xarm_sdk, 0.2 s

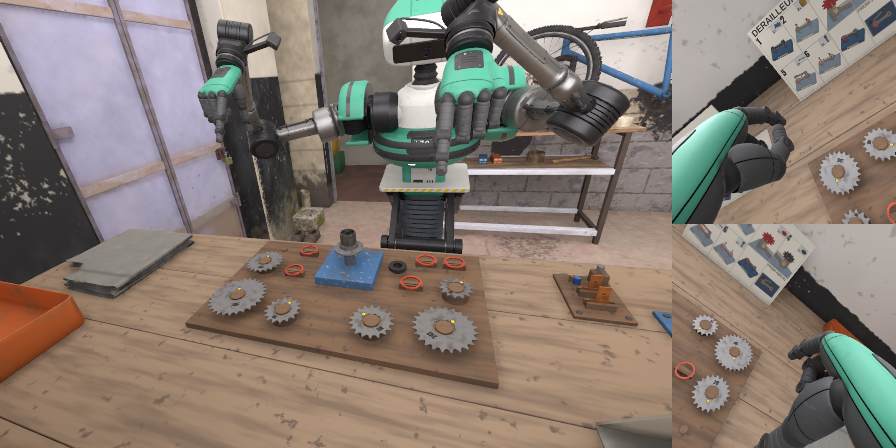R 457 -383 336, 0 0 -100, 100 0 0, 72, tips 15 -12 123, 15 105 124, 6 43 74, -10 40 66, -21 39 60. L 593 62 306, 0 0 -100, -100 0 0, 0, tips 33 -79 95, 29 -110 121, 6 -40 65, -10 -37 60, -22 -37 55. Base. Camera 1054 43 421, -85 -31 -43, -29 95 -10
right.set_servo_cartesian([456.7, -382.6, 335.6, -179.9, 0.0, 90.0])
right.set_gripper_position(635)
right.move_thumb(15.1, -12.3, 123.0)
right.move_index(15.0, 105.4, 123.7)
right.move_middle(6.1, 43.5, 74.4)
right.move_ring(-10.1, 39.9, 66.2)
right.move_little(-21.5, 39.2, 59.8)
left.set_servo_cartesian([593.2, 62.3, 306.2, 179.9, 0.0, -89.9])
left.set_gripper_position(0)
left.move_thumb(32.8, -78.6, 95.0)
left.move_index(29.1, -110.3, 121.5)
left.move_middle(5.7, -39.9, 64.6)
left.move_ring(-10.0, -37.2, 59.8)
left.move_little(-22.0, -37.0, 54.5)
base.move(0.0, 0.0, 0.0)

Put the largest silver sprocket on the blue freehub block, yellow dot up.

right.set_servo_cartesian([459.0, -381.7, 334.2, -179.5, -0.3, 90.5])
right.set_gripper_position(636)
right.move_thumb(14.9, -12.0, 123.1)
right.move_index(14.9, 105.7, 124.2)
right.move_middle(6.0, 43.1, 74.7)
right.move_little(-21.2, 39.2, 59.8)
left.set_servo_cartesian([593.3, 62.1, 305.9, 179.9, 0.0, -89.9])
left.move_thumb(32.6, -78.2, 94.3)
left.move_index(29.1, -110.2, 121.5)
left.move_middle(5.7, -39.7, 64.4)
left.move_ring(-10.0, -37.4, 59.2)
left.move_little(-21.7, -37.1, 54.3)
base.move(-0.1, 0.1, 0.0)
